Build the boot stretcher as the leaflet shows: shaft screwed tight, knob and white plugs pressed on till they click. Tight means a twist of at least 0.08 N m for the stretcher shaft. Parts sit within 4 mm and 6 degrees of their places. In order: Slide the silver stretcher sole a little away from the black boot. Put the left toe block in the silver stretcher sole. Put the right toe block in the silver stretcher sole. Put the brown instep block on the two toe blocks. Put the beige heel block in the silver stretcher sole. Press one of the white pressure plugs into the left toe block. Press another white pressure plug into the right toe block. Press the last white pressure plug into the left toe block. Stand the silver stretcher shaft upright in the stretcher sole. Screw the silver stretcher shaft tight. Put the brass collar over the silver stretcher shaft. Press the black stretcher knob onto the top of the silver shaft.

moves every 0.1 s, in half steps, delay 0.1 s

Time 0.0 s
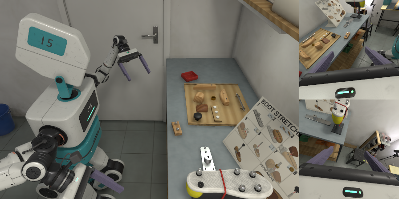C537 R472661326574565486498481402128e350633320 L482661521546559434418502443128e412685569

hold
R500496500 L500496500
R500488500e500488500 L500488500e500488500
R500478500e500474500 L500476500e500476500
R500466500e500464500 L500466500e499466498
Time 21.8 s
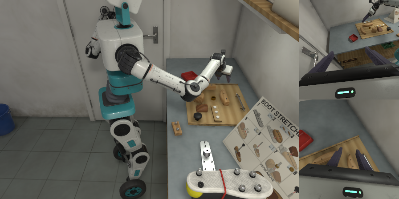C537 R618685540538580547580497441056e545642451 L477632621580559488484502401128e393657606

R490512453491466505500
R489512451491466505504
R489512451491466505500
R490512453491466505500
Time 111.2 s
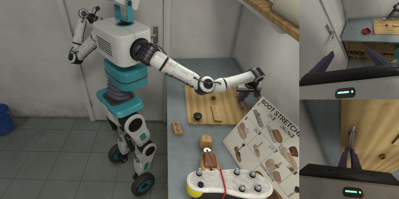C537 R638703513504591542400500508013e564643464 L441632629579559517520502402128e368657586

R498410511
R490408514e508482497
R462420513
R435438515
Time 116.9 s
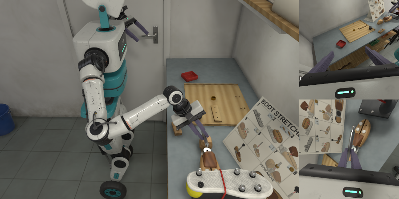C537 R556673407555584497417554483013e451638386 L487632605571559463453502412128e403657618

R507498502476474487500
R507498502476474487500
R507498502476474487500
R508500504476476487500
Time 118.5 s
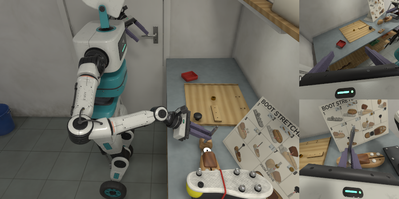C537 R562675410584553503484530406013e436629380 L487632605571559463453502412128e403657618

R506504504476474487500
R504504505476474487500
R504502505476476487500e496498499
R502504506479478488500e494506502
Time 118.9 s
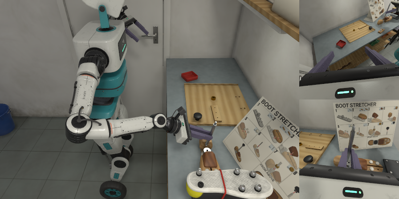C537 R563676411588547511506513401013e435627379 L487632605571559463453502412128e403657618

R504504505482480492500
R503506503489486493500e499508503
R505508502494494496500
R503516501497498499500
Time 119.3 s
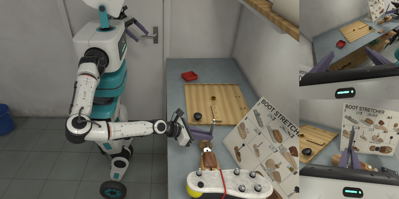C537 R564678412589543517519501402013e435627380 L487632605571559463453502412128e403657618

R503516501
R501512502
hold
hold
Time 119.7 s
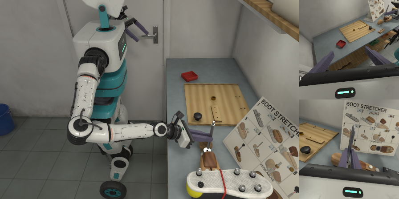C537 R565681412589543517519500402013e435631381 L487632605571559463453502412128e403657618

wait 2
R499500498
R497502497499500498500e492510503
R494506496e489514504
R497506497e493514505
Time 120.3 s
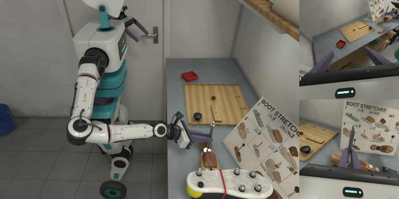C537 R564681412589542517519499402013e435631381 L487632605571559463453502412128e403657618

R499506498e495512504
R500510500e498514505
R500510500e498514505
R499510498e498512505
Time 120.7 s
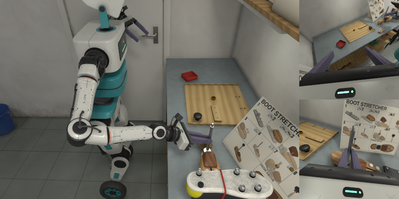C537 R564683411589542517519499402013e433634382 L487632605571559463453502412128e403657618

R499510498e498512505
hold
R499506498
hold
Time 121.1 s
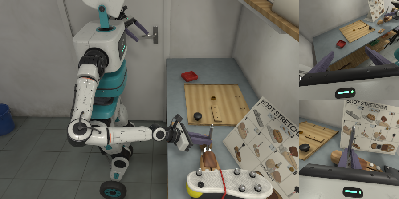C537 R564684411589542517519500402013e433636383 L487632605571559463453502412128e403657618

hold
R500500500500500500500
hold
hold
hold
R500500500500500500519
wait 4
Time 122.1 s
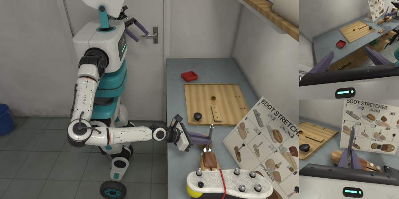C537 R564684411589542517519500402019e433636382 L487632605571559463453502412128e403657618

hold
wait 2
R502498499498500505500
R504492501496500512500
R506480500497500520500
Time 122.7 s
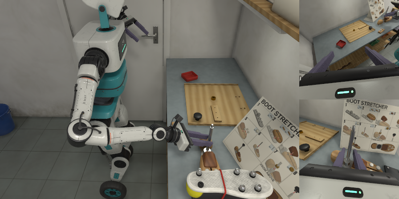C537 R564684411588543517519499402032e434635382 L487632605571559463453502412128e403657618

R506474498496502529505
R504468499495502534500
R503468501493500534500
R501472502493498534496
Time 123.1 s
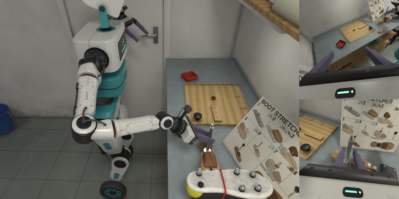C537 R565679411579560514518500402038e441628380 L487632605571559463453502412128e403657618

R499478503494498536500
R498480501494500536500
R497480499493500534500
R497482499493500534500
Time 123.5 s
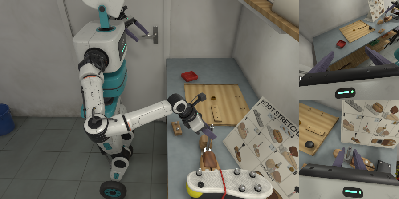C537 R565673412560579512519500402034e453631383 L487632605571559463453502412128e403657618

R497482499494500536500
R497486499494500536500
R496488499491502535500
R496490499491502535500
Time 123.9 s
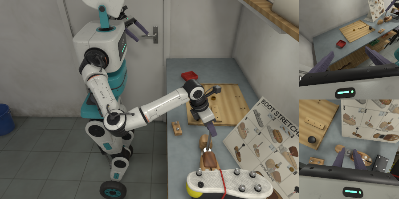C537 R565669411537592508520501402034e470630389 L487632605571559463453502412128e403657618

R497492499493500534500
R497494499492500532500
R497496499494500530500
R497496499495500523500
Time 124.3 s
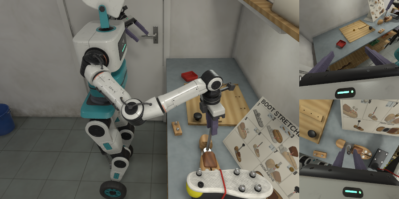C537 R564668411513599503519500402034e485625398 L487632605571559463453502412128e403657618

R497498499496500514500
R500500500496500508500
R500500500
hold
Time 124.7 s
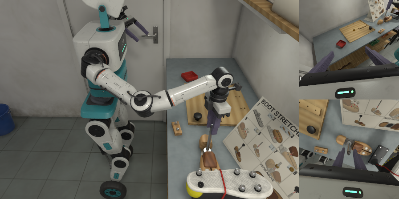C537 R563667411500600500519500402034e492621404 L487632605571559463453502412128e403657618

hold
R500500500499500498489
R501500502499494498500e495494493
R501500502502460499500e495486491
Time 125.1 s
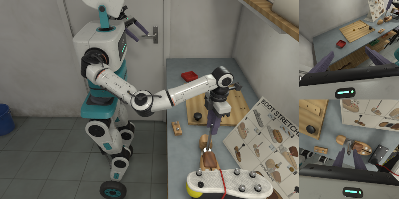C537 R563667411500600500519500402034e492621404 L487632605571559463453502412128e403657618

R501500502502426499500
R500500500500410500500
R500500500500406500500
R500500500500404500500
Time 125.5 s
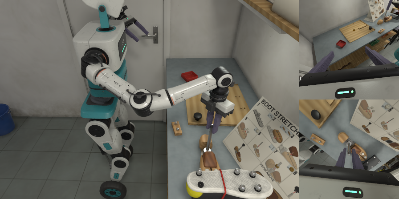C537 R563667412501600500561500421023e491619402 L487632605571559463453502412128e403657618

R500500500500404500500
R500500500500406500500
R500500500500406500500
R498500501501406502500
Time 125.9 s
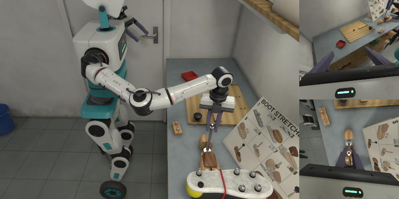C537 R563667412501600500598500480023e491617402 L487632605571559463453502412128e403657618

R500498500501412502477
R500500500500446500500
hold
hold
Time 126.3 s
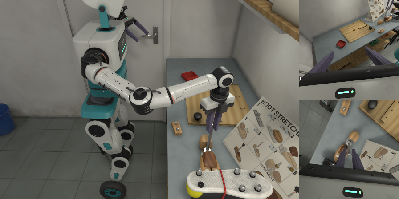C537 R563667412500600501593500538023e491616402 L487632605571559463453502412128e403657618

R500500500500510500500
R500500500500548500500
R502500499500588500500
R500500500500608500500
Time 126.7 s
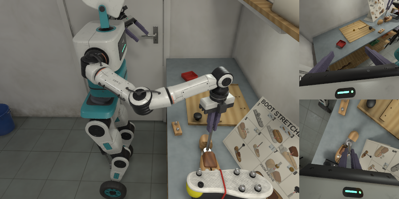C537 R563667412500600501597500524013e490616401 L487632605571559463453502412128e403657618

R500500500500610500500
R500500500500610500500
R500500500500610500500
R500500500500610500500
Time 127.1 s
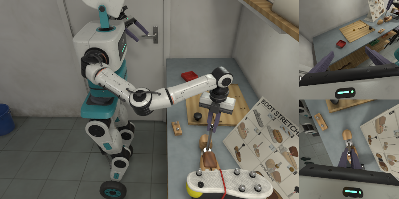C537 R563667412500600500584500446013e491618402 L487632605571559463453502412128e403657618

R500500500500612500500
R500500500500612500500e505514507
R500500500500610500500
R500500500500610500500
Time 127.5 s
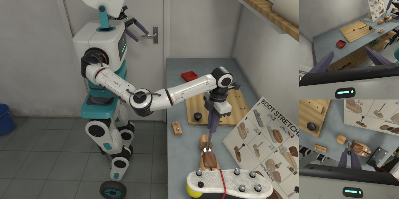C537 R563667412500600500517500401013e491620403 L487632605571559463453502412128e403657618

R500500500500610500500e499494498
R500500500500610500500
R500500500500612500500
R500500500500612500500
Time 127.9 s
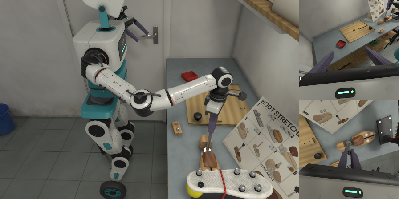C537 R563667411500600500439500421013e491620403 L487632605571559463453502412128e403657618

R500500500500610500500e497498499
R501500502500610500500
R501500502500610500500
R501500502500610500500e500498500
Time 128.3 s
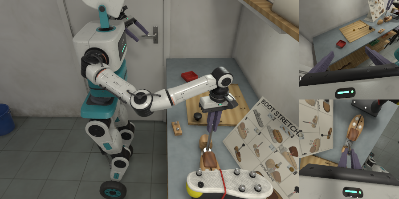C537 R563667411500600500400500492013e491620403 L487632605571559463453502412128e403657618

R501500502500610500500
R501500502500612500500
R501500502500604500500
R501500502500564500500
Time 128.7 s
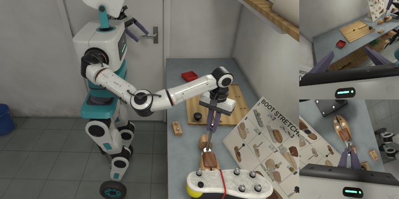C537 R563667411500600500427500569013e492621404 L487632605571559463453502412128e403657618

R501500502500522500500
hold
R503500501500500500500
hold
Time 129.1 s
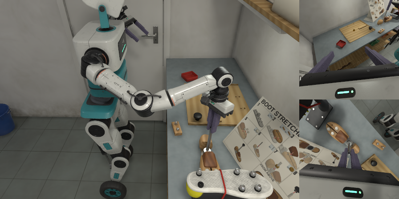C537 R563667412500600500450500586013e492621404 L487632605571559463453502412128e403657618

R501500502500500500515
R500500500500498500509
hold
R501500502500498500500
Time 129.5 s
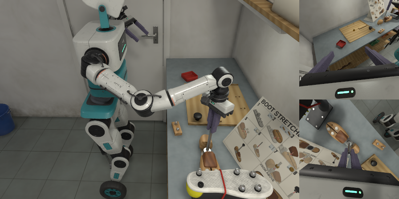C537 R563667412500600500449500586013e492621404 L487632605571559463453502412128e403657618

R501500502500490500500
R500500500500454500500
R499500498500416500500
R499500498500398500500
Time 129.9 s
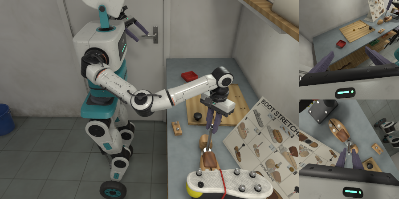C537 R563667412500600500430500572022e492621404 L487632605571559463453502412128e403657618

R500500500500396500500
R500500500500396500500
R501500497500394500500
R499500498500394500500
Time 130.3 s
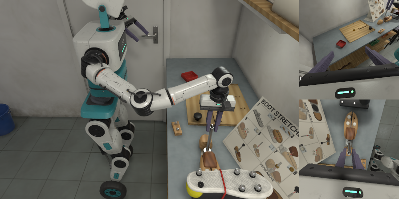C537 R563667412500600500400500502022e491619403 L487632605571559463453502412128e403657618

R500500500500396500500
R501500502500396500500
R500500500500394500500
R500500500500394500500
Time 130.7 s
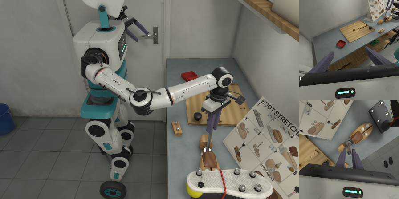C537 R563667412500600499428499430022e491617402 L487632605571559463453502412128e403657618

R500500500502396499500
R500500500502396499500
R500500500500396500500
R500500500500394500500
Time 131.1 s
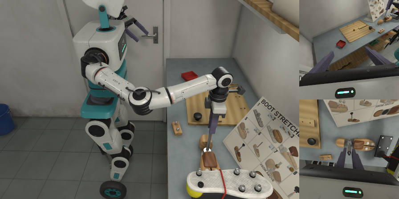C537 R563667412500600500499500400022e490616401 L487632605571559463453502412128e403657618

R500500500500394500500
R499500498500396500500
R500498500500396500500
R500500500500394500500
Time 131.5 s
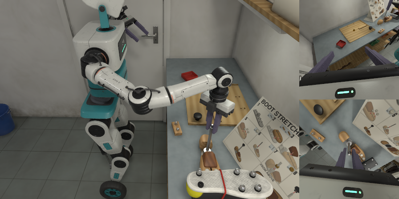C537 R563667412500600500570500429022e490615401 L487632605571559463453502412128e403657618

R500500500500394500500
R500500500500396500500
R501500502501396502500
R501500502501394502500
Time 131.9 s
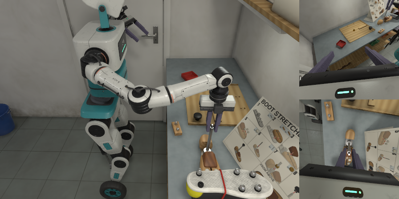C537 R563667412500600500600500500022e490614400 L487632605571559463453502412128e403657618

R500500500500394500500
R499500498500396500500
R500500500500396500500
R501500502500394500500
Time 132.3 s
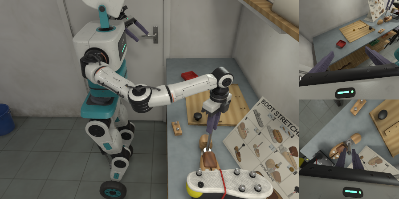C537 R563667412500600500570500571022e490612400 L487632605571559463453502412128e403657618

R500500500500402500478
R499500498500440500500
hold
hold
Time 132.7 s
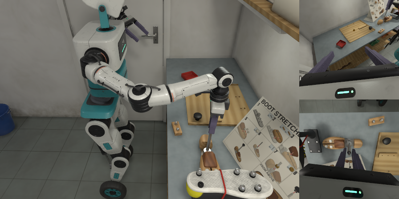C537 R563667412500600500521500598022e490612400 L487632605571559463453502412128e403657618

R500500500500510500500
R500500500500546500500
R500500500500584500500
R501500502500602500500
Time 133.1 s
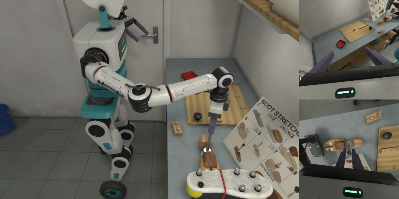C537 R563667412500600500544500590019e490612400 L487632605571559463453502412128e403657618

R500500500500604500500
R500500500500604500500
R501500502500606500500
R501500502500606500500
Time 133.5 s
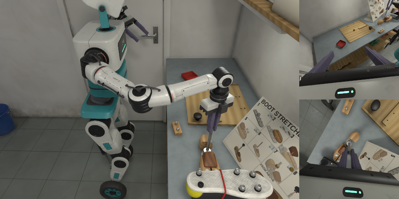C537 R563667412500600500594500533013e490613401 L487632605571559463453502412128e403657618

R500500500500604500500
R500500500500604500500
R500500500500606500500
R501500502500606500500
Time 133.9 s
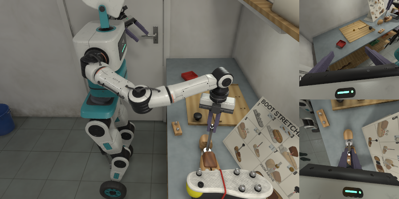C537 R563667412500600500590500456013e490614401 L487632605571559463453502412128e403657618

R501500502500604500500
R500500500500604500500
R500500500500606500500
R500500500500606500500
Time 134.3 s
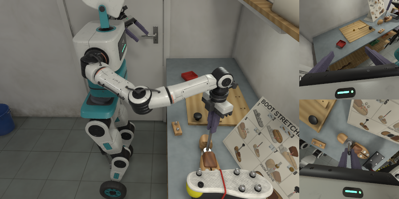C537 R563668412500600500532500405013e490615401 L487632605571559463453502412128e403657618

R500500500500604500500
R500500500500604500500
R500500500500606500500
R502500499500606500500
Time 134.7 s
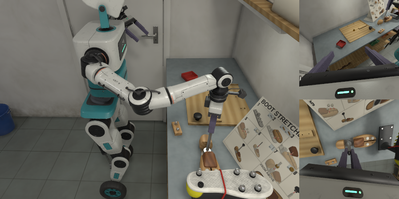C537 R563668412500600500455500410013e490616401 L487632605571559463453502412128e403657618

R500500500500606500500
R500500500500604500500
R500500500500604500500
R500500500500606500500e504510505
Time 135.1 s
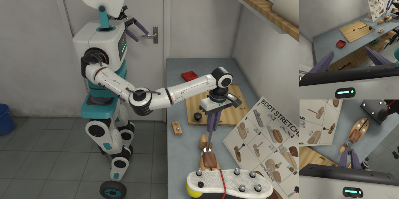C537 R563668412500600500405500469013e490617401 L487632605571559463453502412128e403657618

R500500500500606500500
R500500500500604500500
R500500500500604500500
R500500500500606500500
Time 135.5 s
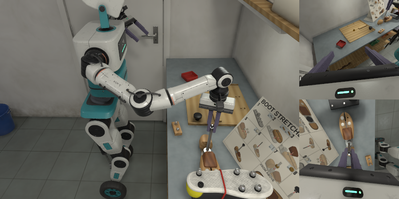C537 R563668412500600500411500545013e491619402 L487632605571559463453502412128e403657618

R500500500500598500500
R500500500500562500500
hold
hold
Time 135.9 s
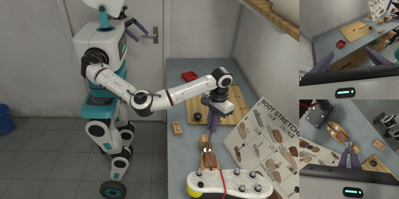C537 R563668412500600500450500586013e491620403 L487632605571559463453502412128e403657618

hold
R500500500500498500515
R500500500500498500509
hold
R500500500500490500500
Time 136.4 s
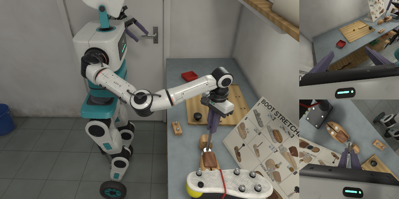C537 R563668412500600500449500586013e491620403 L487632605571559463453502412128e403657618

R500500500500454500500
R500500500500416500500
R500500500500398500500
R500500500500396500500
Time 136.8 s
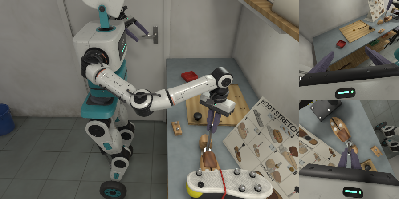C537 R563668412500600500424500565014e491619403 L487632605571559463453502412128e403657618

R500500500500396500500
R500500500500394500500
R500500500500394500500
R500500500500396500500
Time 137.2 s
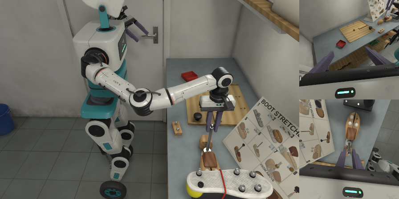C537 R563668412500600500400500492022e491618402 L487632605571559463453502412128e403657618

R500500500500396500500
R500500500500394500500
R502500499500394500500
R502500499500396500500
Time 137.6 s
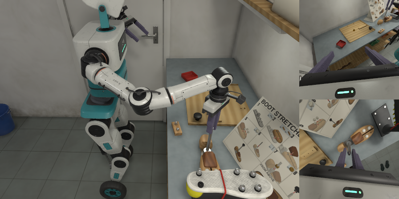C537 R563668412500600500436500423022e490616401 L487632605571559463453502412128e403657618

R500500500500396500500
R500500500500394500500
R500500500500394500500
R500500500502396499500
